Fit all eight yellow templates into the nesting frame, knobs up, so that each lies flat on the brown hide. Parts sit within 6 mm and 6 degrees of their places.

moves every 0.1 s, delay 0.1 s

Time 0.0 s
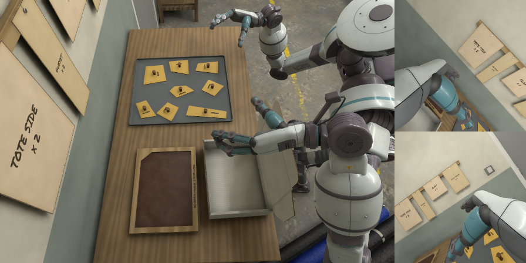C561 R530681472445521419418465546119t521486652i530630654m506630655e626786522 L524637334440532573573485567119t521513652i530370654m506370654e609708253

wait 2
Ri501500500m501500500
Ri503500500m502500500
Rm503500500
Ri502501500
hold
Ri501500500
hold
Ri500497501
R499497504502502499500t500503501i500494501m500496500
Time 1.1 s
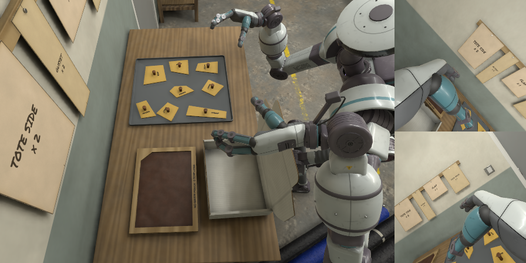C561 R530681472445521419418465546119t521486652i534629654m509630655e626786522 L524637334440533573573485567119t521513652i530370654m506370654e609708253

R498491509505504497500t500507501i500491501m500493500
R496488513509506495500t500510501i500490500m500490500
R495488516512509493500t500510501i500490500m500490500
R495491518513510492500t500510500i500490500m500489500
R495494519513511491500t500510500i500490500m500489500
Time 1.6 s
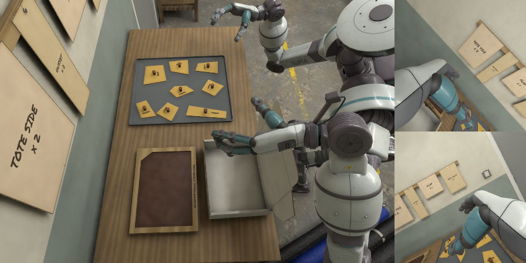C561 R528678478439536429421465550098t521498654i533614655m509618654e617773535 L524637334440532573573485567119t521513652i530370654m506370654e609708253

R494499519513511491500t500510500i500490500m500489500
R494503518513511490500t500510500i500490500m500489500
R495507517513510489500t500510500i500489500m500489500
R495510515512510489500t500510500i500489500m500489500
R495513513512511489500t500509500i500489500m500490500
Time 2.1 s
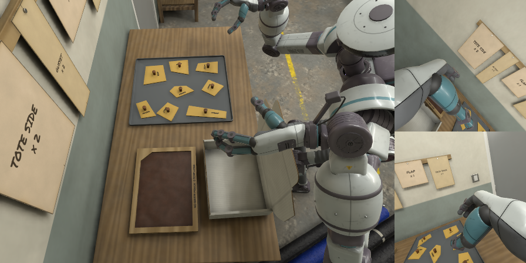C561 R525681489437563455425467558061t521515654i533596655m509598655e611756548 L524637334440532573573485567119t521513652i530370654m506370654e609708253

R495515512511511488500t500509500i500494500m500490500
R495516511511510487500t500509500i500494500m500495500
R495517509510510487500t500510500i500496500m500495500e489473511
R495517508510511487500t500502499i500496499m500497499e491467516
R495517508509511487500t501514497i499491498m500490498e493463518
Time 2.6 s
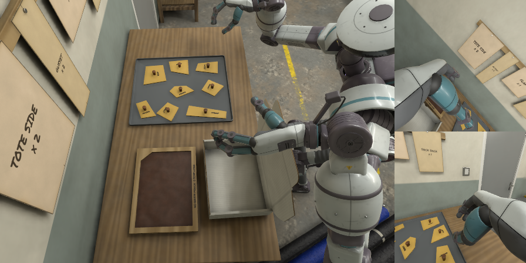C561 R523690496445580478430470565039t521528654i533587655m509588655e606742555 L524637334440533573573485567119t521513652i530370654m506370654e609708253

R495517506508509487500t500501500i500499500m500498500e496456522
R495515504507508488500t500505499i500498500m500499500e501445527
R496514504506508489500t499496501i501504501m500503501e506434530
R497513505505508489500e507431527
R497513505504507489500e505434519
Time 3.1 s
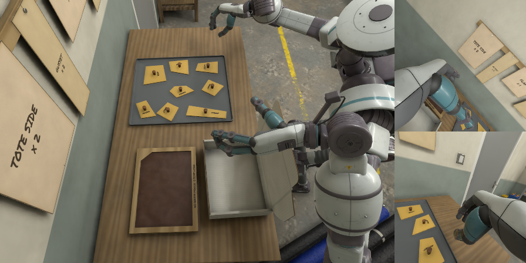C561 R521699500461592498437475573032t522532653i533584654m509585654e607713568 L524637334440533573573485567119t521513652i530370654m506370654e609708253

R497514505504506490500e503445512
R497515506503505492500e501465505
R498513506501504495500e501483502
hold
R500501500500500499500
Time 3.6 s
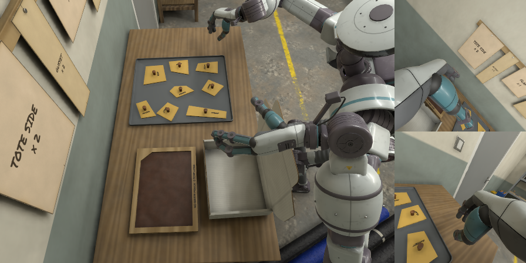C561 R520706504474596506442480579035t521531653i534585655m509586654e607696571 L524637334440533573573485567119t521513652i530370654m506370654e609708253

R500500499
hold
hold
hold
B503500508
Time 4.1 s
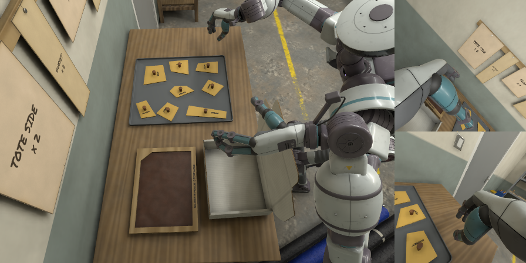C561 R520706503475597506441480578035t521531653i534585655m509586654e607696571 L524637334440533573573485567119t521513652i530370654m506370654e609708253

B508500522
B514501540
B519502554
B523502564
B524502569
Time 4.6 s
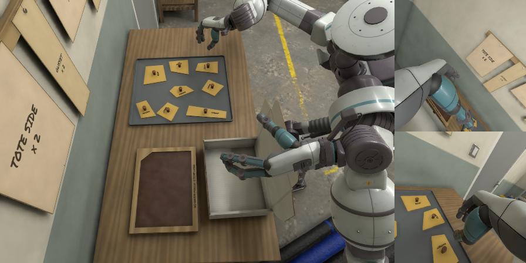C561 R498706474474597501428480567035t521531653i534585655m509586654e577697558 L531637308428532561560485579119t521513652i530370654m506370654e626708244

B524502570
B523502565
B519501555
B514501541
B508500525
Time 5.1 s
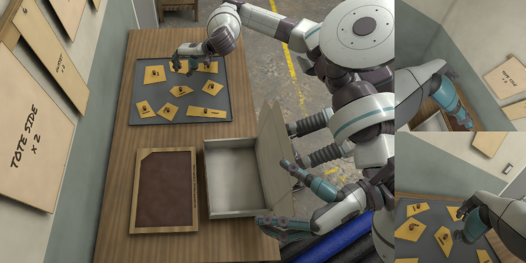C561 R479707438475597497417480552035t521531653i534585655m509586654e536696532 L544637281418532546544485589119t521513652i530370654m506370654e652709237

hold
hold
hold
hold
hold
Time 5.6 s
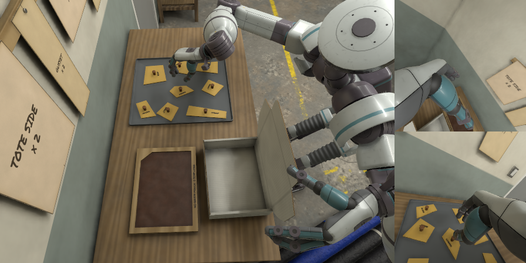C561 R479706436475597496416480551035t521531653i534585655m509586654e534696531 L546637280417532545542485589119t521513652i530370654m506370654e655708237

hold
hold
hold
R512497499500500498500e502481504
R524494497501500497500e503463505
R535489495501500495500e505450507
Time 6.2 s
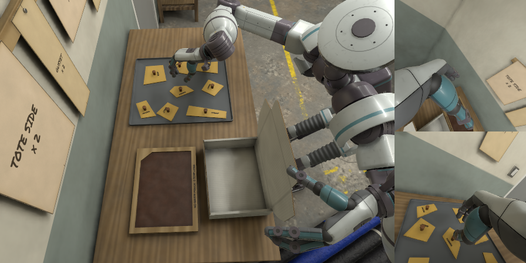C561 R483705435477597497416481551035t521531653i534585655m509586654e535689532 L545637280417533545542485589119t521513652i530370654m506370654e655708237

R540489496501500493500e506451505
R524496501501500492500e508461506
R500507506501500491500e508477507
R475516510501500490500e508482506 Le500500500
R461522511501500491500e504491503
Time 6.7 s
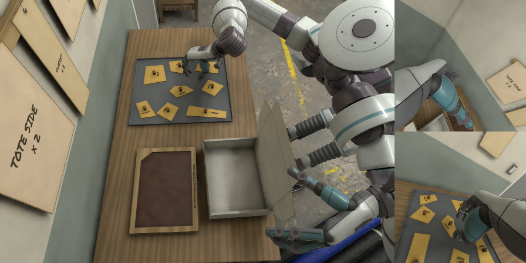C561 R492705436488599498414491550035t521530653i534585655m509586654e538672535 L546637279417532545542485589119t521513652i530370654m506370654e655708236

R460528511501500492500e500504501
R466535509501500493500e497512499
R477534507500500496500
R488528504
R496517502
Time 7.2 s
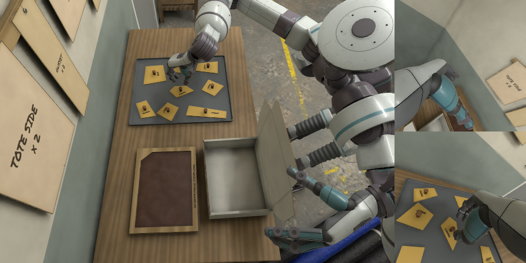C561 R476722440501600500414501550035t521530653i534585655m509586654e538676535 L546637279417533545542485589119t521513652i530370654m506370654e655708237

hold
hold
hold
hold
R500509503
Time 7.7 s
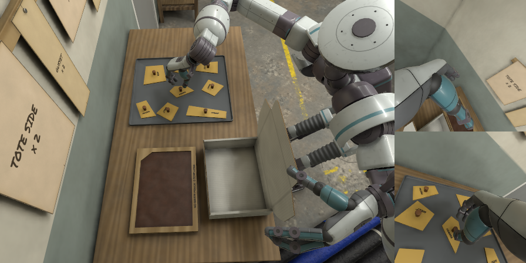C561 R475724441500600500414500550035t521530653i534585655m509586654e538677535 L546637279417533545542485589119t521513652i530370654m506370654e655709237

R500518505
R500523505
R500522503e502506503
R500520502
R501516501
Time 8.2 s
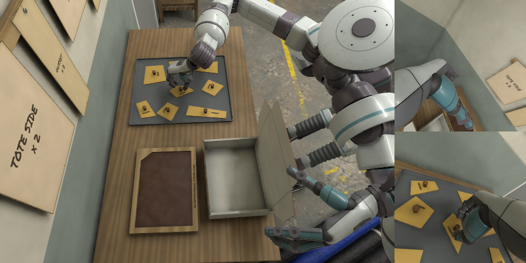C561 R475733442500600500414500550035t521530653i534585655m509586654e539681537 L546637280417533545542485589119t521513652i530370654m506370654e655709237

R501510500
hold
hold
hold
hold
R500498500t500504500i500497500m500497500
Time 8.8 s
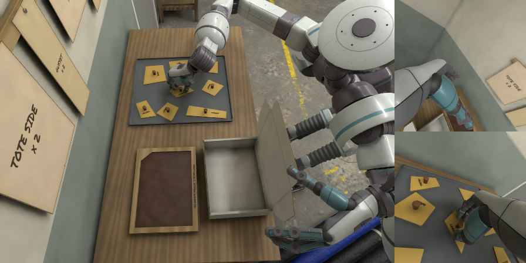C561 R476736443499600500414500550035t521530653i534585655m509586654e539682537 L546637279417532545542485589119t521513652i530370654m506370654e655709237

R500496500t500505500i500495500m500495500
R500496500t500505500i500495500
Rt500504500i500495500m500495500
R500501500t500503500i500495500m500495500
R500502500t500503500i500495500m500495500
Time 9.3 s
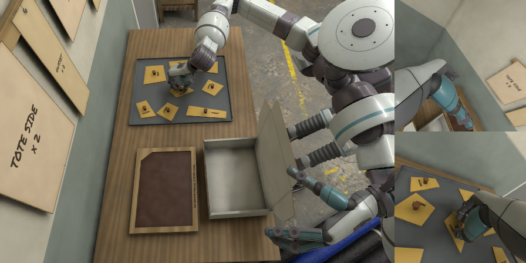C561 R476735443500600500414500550021t521537653i534578655m509578654e539682537 L546637279417532545542485589119t521513652i530370654m506370654e655709237

R500503500t500504500i500495500m500495500
Rt500504500i500495500m500495500
R500501500t500504500i500494500m500495500
Rt500504500i500494500m500495500
Rt500504500i500494500m500495500
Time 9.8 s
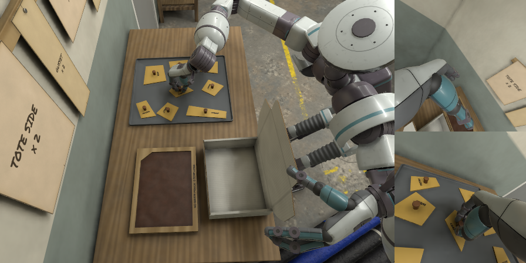C561 R476736443500600500414500550008t522542653i534570655m509571655e539682537 L546637279417533545542485589119t521513652i530370654m506370654e655708237

Rt500499500i500499500m500495500
Rt500502499i499498499m500500499
R500500500t500505499i499498499m500500499
R500495500t500506499i499497499
R500488500m500499500
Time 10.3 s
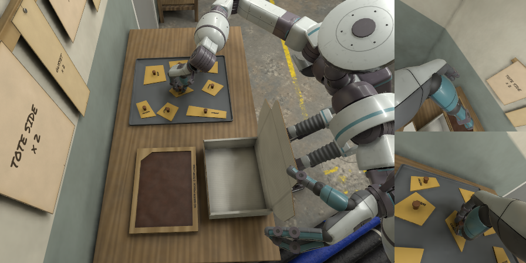C561 R476735443500600500414500550006t521543653i534569655m509569654e539682537 L546637279417533545542485589119t521513652i530370654m506370654e655709237

R500477500
R500470500m500498499e500485498
R501471499
R500477499
R500488500
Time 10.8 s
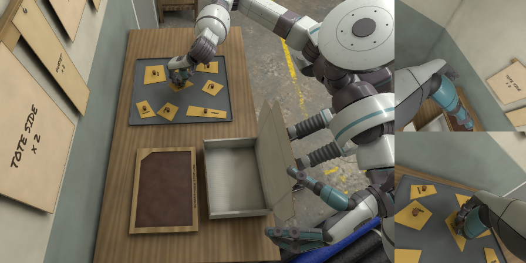C561 R476722442500600500414500550006t521543653i534568655m509569654e539676537 L546637279417532545542485589119t521513652i530370654m506370654e655709237

hold
hold
R500500500
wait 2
R496500487500498500500
R492499473500496500500
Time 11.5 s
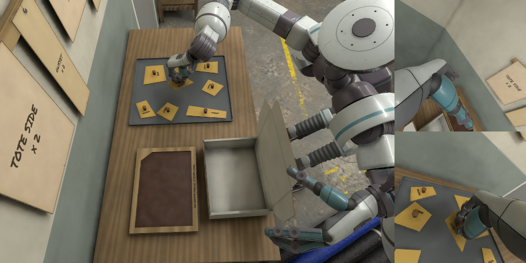C561 R475721439500600500413500549006t521543653i534568655m509569654e538676535 L546637280417533545542485589119t521513652i530370654m506370654e655709237

R488499458500493500500e478495472
R487499450500490500500e476493466
R486498446500489501500e475496462
R485498446499488501500e477499462
R485499446499488501500e479498462
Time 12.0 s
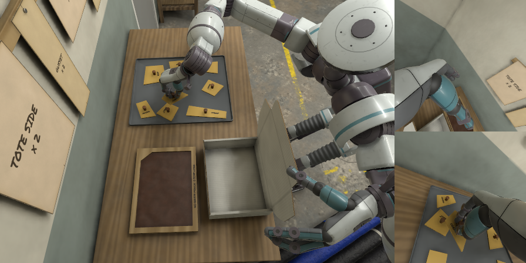C561 R468720416500600500406500534006t521543653i534568655m509569654e526674517 L546637279417533545542485589119t521513652i530370654m506370654e655708236

R485499446499488501500e481497462
R486499445499488500500e482499461
R485498445498488500500e484501462
R485498446498488501500e485502460
R485498446498488501500e487500460
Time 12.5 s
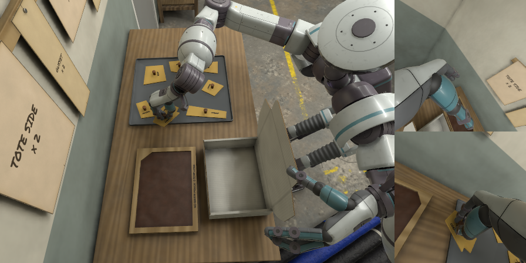C561 R460720387500600499401501513006t521543653i534568655m509569654e516673496 L546637279417533545542485589119t521513652i530370654m506370654e655708236

R485499446499488501500e488501458
R485498446499488501500e490501459
R485501446498488501500e491504458
R485503447498489501500e493505459
R486511450498490501500e494508459
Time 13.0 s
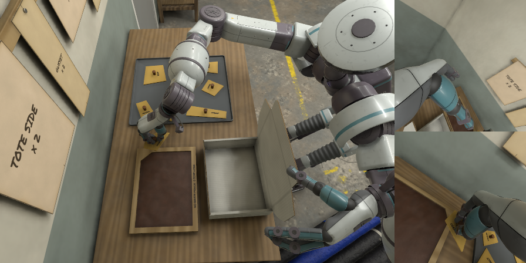C561 R453720359501600498400501492006t521543653i534568655m509569654e511674473 L546637279417533545542485589119t521513652i530370654m506370654e655708236

R488519456499492501500e496513465
R492525474e497514477
R496525491e499514495
R499516500e499510501
R500506502e500504503
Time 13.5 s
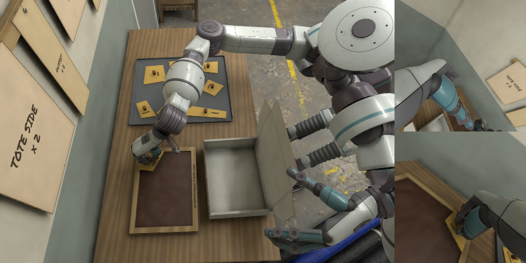C561 R449730346500600498401500485006t521543653i534568655m509569654e510680462 L546637279417533545542485589119t521513652i530370654m506370654e655708236

hold
hold
hold
hold
hold
hold
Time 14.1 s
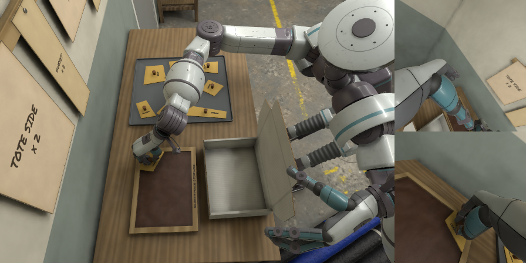C561 R449730347500600498401500485006t521543653i534568655m509569654e510680463 L546637279417533545542485589119t521513652i530370654m506370654e655709237

R501501500
R501503501
R500506501500499500500
R500507501
R500505500
R499502501
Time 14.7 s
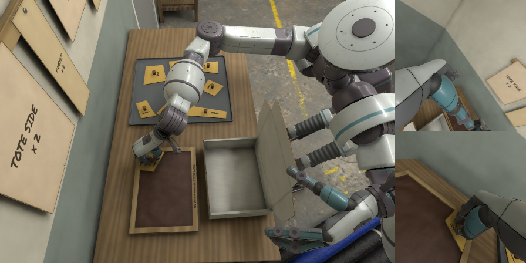C561 R449733347500600498401500484006t521543653i534568655m509569654e510681463 L546637279417533545542485589119t521513652i530370654m506370654e655709237

R499501501
R498501502
hold
R499501501
hold
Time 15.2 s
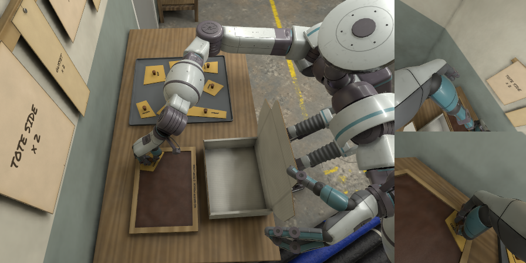C561 R449733347500600498401500484006t521543653i534568655m509569654e510682464 L546637279417533545542485589119t521513652i530370654m506370654e655708237

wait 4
R500500500t501502500i500499500m500499500
R500499500t499500500i500499500m500499500
Rt500499500i500501500m500501500
hold
R500499501t500499500i500502500m500502500
R500498500t500498500m500502500
R500498500t500495500i500506500m500506500
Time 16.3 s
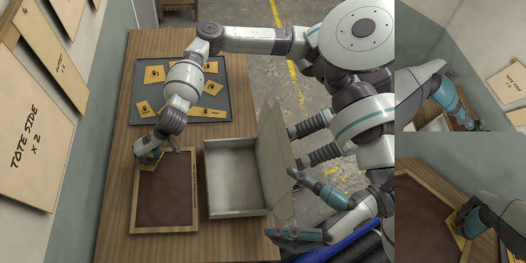C561 R449733348500600498401500484009t521541654i534570655m509571655e510682464 L546637279417533545542485589119t521513652i530370654m506370654e655709237

R500498500t500493500i499512499m500509500
R500499500t500491499i500512499m500511500
Rt500492500i500510500m500510500
Rt500495500
Rt500499500
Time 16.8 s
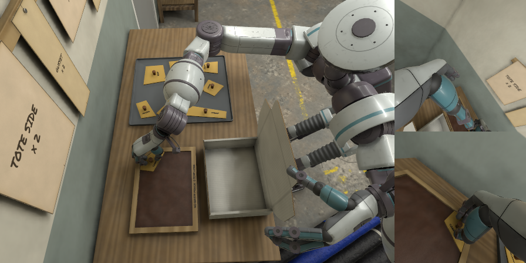C561 R449732348500600498401500484033t521531653i534584655m509584654e510681464 L546637279417533545542485589119t521513652i530370654m506370654e655709237

hold
hold
R500492500
R501482501e501489502
R505471505498502503500e502483510
R511467511496503507500
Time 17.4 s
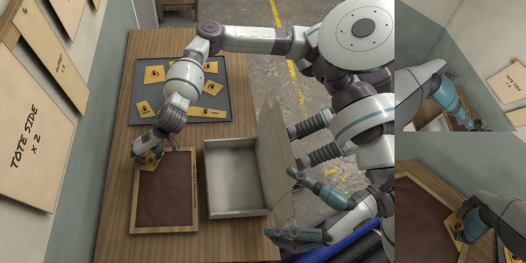C561 R449727348500600497401499484035t521530653i534585655m509586654e510678465 L546637279417533545542485589119t521513652i530370654m506370654e655709237

R519470520494505511500
R526479528493507513500
R532486535492508514500e508497547
R535490538492508512500e509500546
R537494540494508508500e510501542
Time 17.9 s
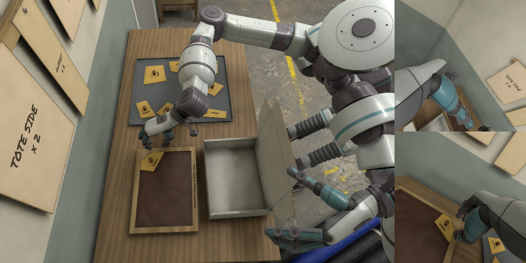C561 R461715360477596486403476496035t521530653i534585655m509586654e513675486 L546637279417532545542485589119t521513652i530370654m506370654e655709237

R538497540496508504500e510502535
R537498540498508501500e511498533
R537501540499508498500e511498530
R536501540499509497500e510500528
R537504540500509495500e510501526
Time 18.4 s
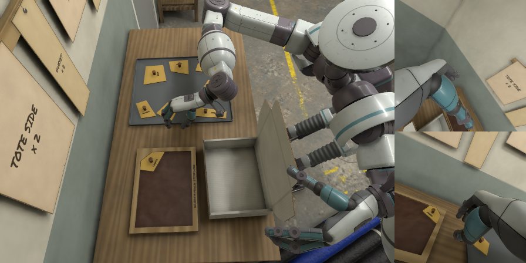C561 R480713381469594482405471512035t521530653i534585655m509586654e519675504 L546637279417532545542485589119t521513652i530370654m506370654e654709237

R536505540502508492500e511498523
R534504539504508489500e510496519
R532510536507508486500e508493515
R529513532508507484500e509479511
R524516526508507484500e509469507 Le499500500
